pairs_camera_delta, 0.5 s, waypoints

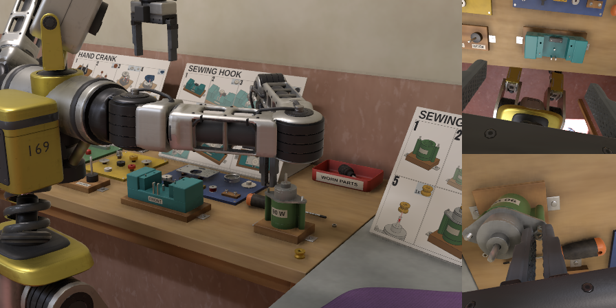R 84 59 1417, 0 95 31, -88 -14 45, 9. L -181 -240 1524, 0 95 31, 75 20 -63, 110. Base. Camera 608, 0 -95 -31

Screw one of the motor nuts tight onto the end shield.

R: position x=-1 y=+7 z=+3 rotation rx=+0.1 ry=+0.0 rz=+0.1 grip=-9 | L: position x=+0 y=+0 z=+0 | base forward=+0 left=+0 turn_left=+0.0
